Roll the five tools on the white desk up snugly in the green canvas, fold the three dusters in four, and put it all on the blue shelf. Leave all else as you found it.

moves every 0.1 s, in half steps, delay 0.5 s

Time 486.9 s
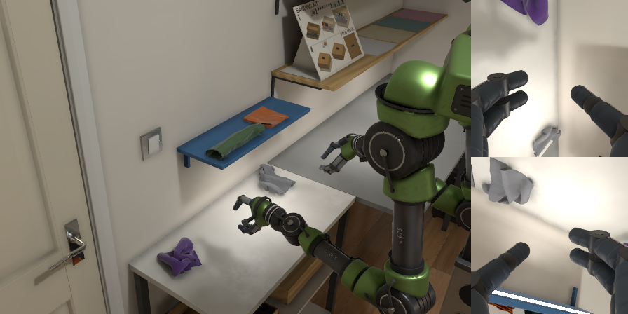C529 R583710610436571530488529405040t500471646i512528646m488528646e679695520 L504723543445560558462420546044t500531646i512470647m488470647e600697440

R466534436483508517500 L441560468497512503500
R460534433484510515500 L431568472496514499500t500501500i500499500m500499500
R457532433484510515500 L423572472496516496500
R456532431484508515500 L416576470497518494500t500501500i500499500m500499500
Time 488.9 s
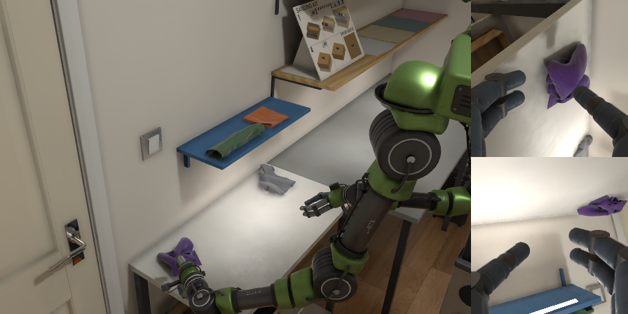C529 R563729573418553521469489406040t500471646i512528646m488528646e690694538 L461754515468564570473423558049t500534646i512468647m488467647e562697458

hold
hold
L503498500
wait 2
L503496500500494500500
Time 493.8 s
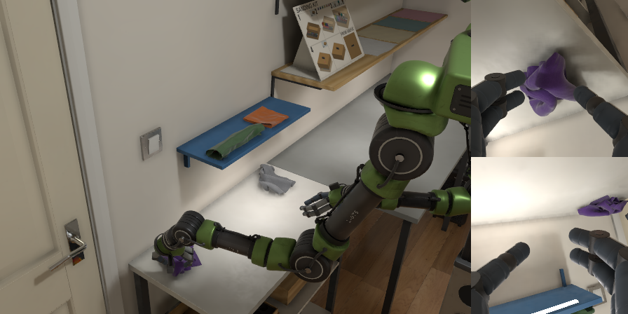C529 R563730573418553521469489406040t500471646i512528646m488528646e690694538 L456749525506590543400507500049t500534646i512468647m488467647e550692470

L503522503
L501530504m500501500
L503536506
L503538506
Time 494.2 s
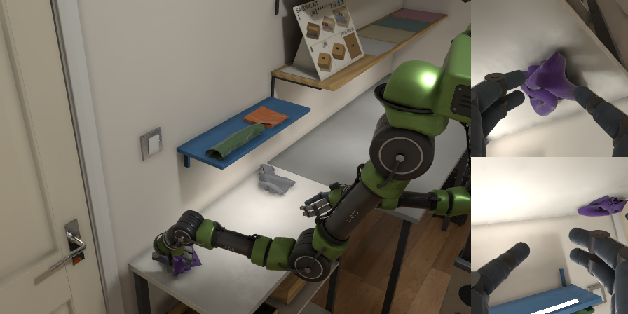C529 R563730573418553521469489406040t500471646i512528646m488528646e690694538 L456749525506590543400507500049t500534646i512468647m488467647e551692470

L503538506
L503538506
L503532506
L503524503
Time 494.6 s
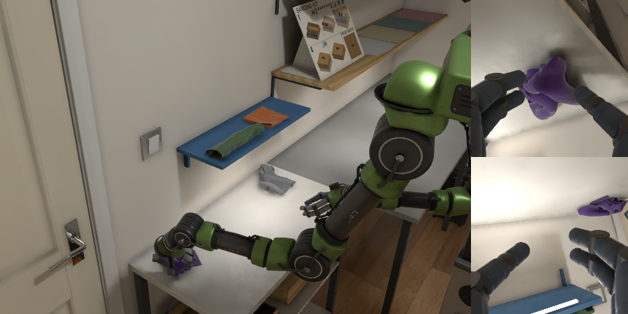C529 R563730573418553521469489406040t500471646i512528646m488528646e690694538 L456752526506590543400507500049t500534646i512468647m488467647e550692470

L501514501
hold
hold
Lt500495500i500505500m500505500
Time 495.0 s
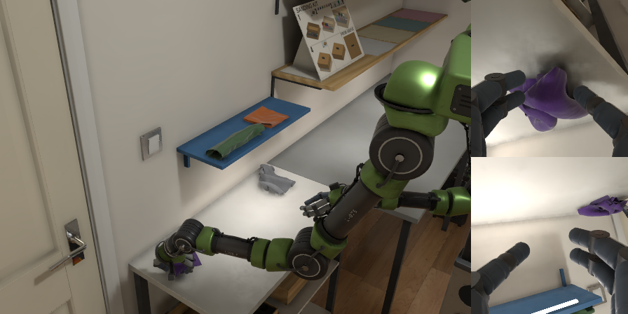C529 R563730573418553521469489406040t500471646i512528646m488528646e690694538 L456759527506590543400507500049t500534646i512468647m488468647e549691471

Lt500497499i500503499m500503499
Lt500493499i500506499m500506499
Lt500498500i500501500m500502500
Lt500495499i500503499m500504499
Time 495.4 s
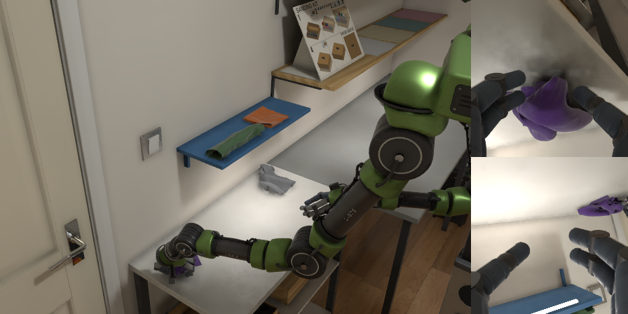C529 R563730573418553521469489406040t500471646i512528646m488528646e690694538 L456761527506590543400507500049t500534646i512468647m488468647e549691471

Lt500501500i500499500m500499500
Lt500496500i500503500m500503500
Lt500498501
Lt500496501i500504501m500504501
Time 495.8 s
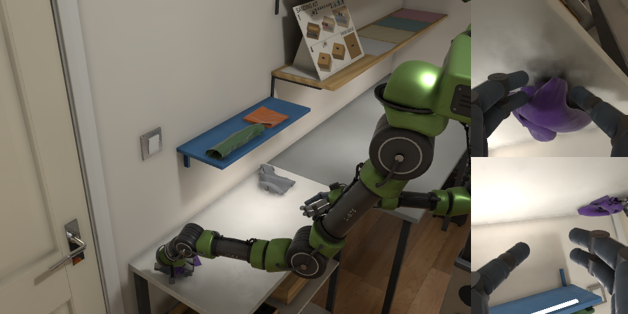C529 R563730573418553521469489406040t500471646i512528646m488528646e690694538 L456761527506590543400506500040t500529645i512472646m488472646e549691471

Li500504500m500504500
Lt500496499
Lt500499500i500502500
Lt500495500i500504500m500504500
Li500504500m500505500
Li500505500
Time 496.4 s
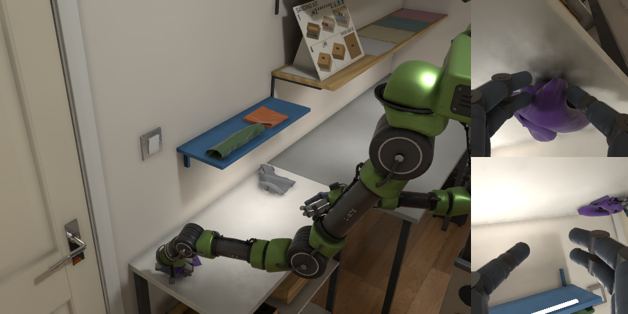C529 R563730573418553521469489406040t500471646i512528646m488528646e690694538 L456761527506590543400506500032t500524646i512475647m488476647e549691471

Lt500497499i500502500
Lt500493497i500506498m500505498
Lt500489496i500508498m500508498
Lm500507498
Li500505499
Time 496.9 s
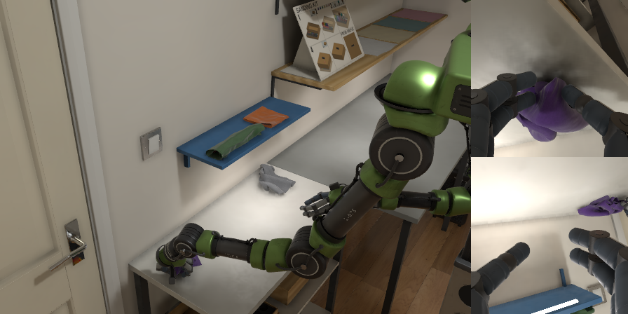C529 R563730573418553521469489406040t500471646i512528646m488528646e690694538 L456761527506590543400506500022t500519646i512480646m488481647e549691471

Lt500496499i500504499m500504499
Lt500497499i500503499m500504499
Li500503499
Lt500497500
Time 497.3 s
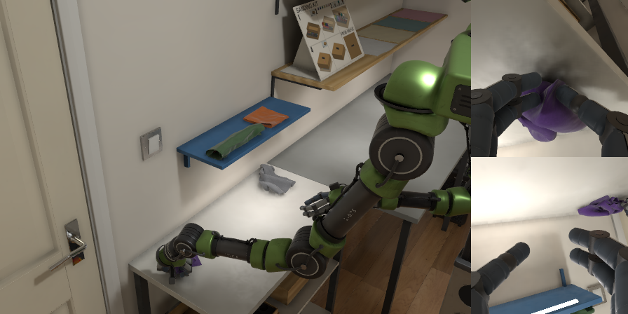C529 R563730573418553521469489406040t500471646i512528646m488528646e690694538 L456761527506590543400506500008t500511643i512487645m488487645e549691471

hold
Li500502500m500503500
Lt500497499i500503499
Li500504499m500504499
Lt500496499
Li500504499m500504498
hold
L503494500m500505498
L507474504499500504500t500496498
L514450509494502508500i500505498
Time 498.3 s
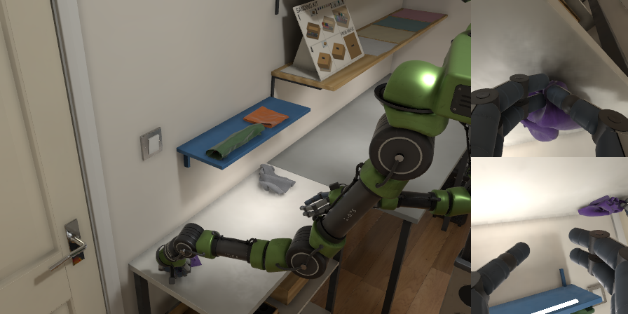C529 R563730573418553521469489406040t500471646i512528646m488528646e690694538 L456761527506590543400506500000t500506643i512491645m488491645e549691471

L522424515490502515500
L529408519487504521500
L535396522488506522500i500504499
L541390522490512521500
L543388522494516520500i500504499
L546388522495520518500
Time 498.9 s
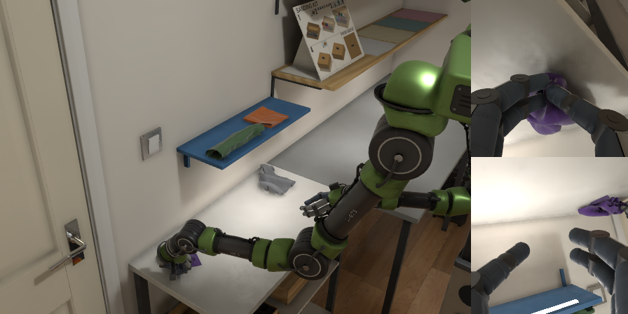C529 R563730573418553521469489406040t500471646i512528646m488528646e690694538 L457756528503591541400503500000t500506643i512492645m488491645e552692471

L548388523497522520500t500495498
L549388525498524518500
L552390525498524518500
L553390523498524518500
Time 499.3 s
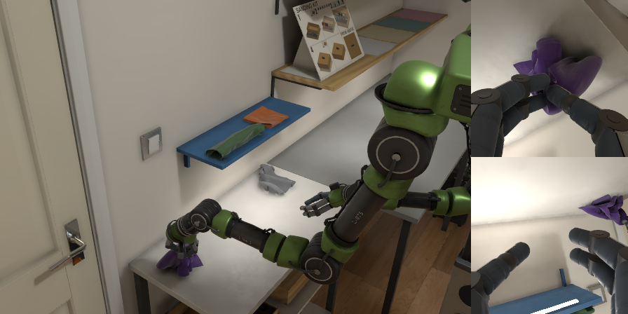C529 R564730573418553521469489406040t500471646i512528646m488528646e690694538 L463739532494593535401491505000t500506643i512492645m488492645e559695470

L556392524498522518500i500504498
L559394524500522520500
L563396522500522523500
L568396524502524525500
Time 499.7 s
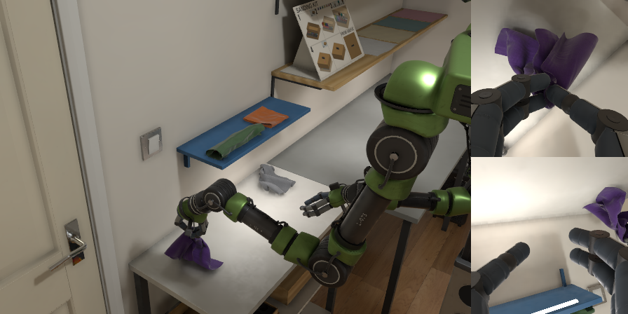C529 R563730573418553521469489406040t500471646i512528646m488528646e690694538 L470722536488593535403481517000t500506643i512492645m488492645e564696469

L569398522504524527500
L572400522504524527500
L573404524504522527500
L575408525504522527500
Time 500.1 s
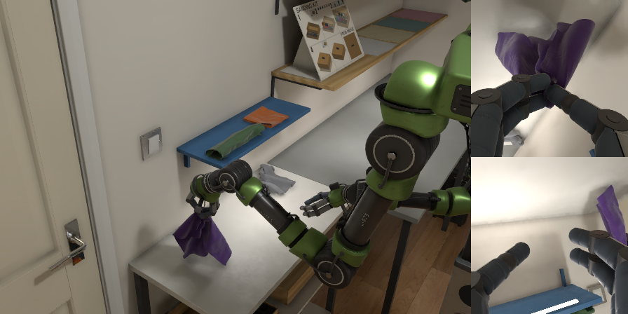C529 R563730573418553521469489406040t500471646i512528646m488528646e690694538 L478706540482592536409471529000t500506643i512492645m488492645e567697469

L577418531502522525500
L580428537501522524500
L583442542501520521500
L584454547501518518500
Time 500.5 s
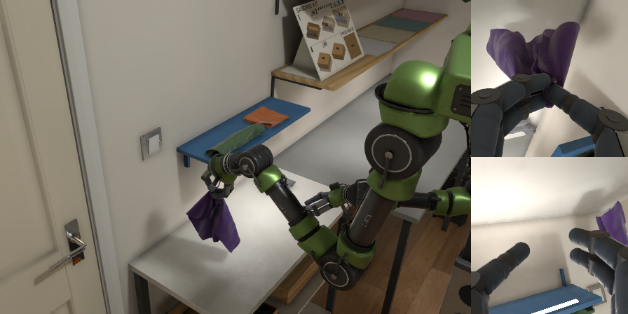C529 R564730573418553521469489406040t500471646i512528646m488528646e690694538 L489690544473588540418458539000t500506643i512492645m488492645e571698468

L579468544500516514500
L569476539500512511500
L548486526
hold
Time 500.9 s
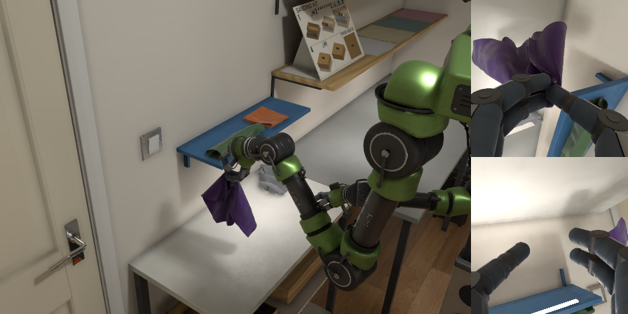C529 R564730573418553521469489406040t500471646i512528646m488528646e690694538 L500678549467584544430447548000t500506643i512492645m488492645e574698468

hold
L506498500500502500500
hold
hold
